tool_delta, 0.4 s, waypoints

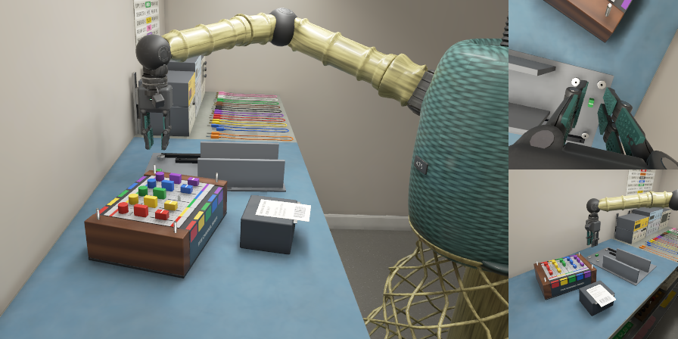R -245 378 1099, 0 100 -1, -100 0 -2, 29. Base. Camera 511, 2 38 93, 100 -4 0

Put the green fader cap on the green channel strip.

R440512565500499499500 B500500500
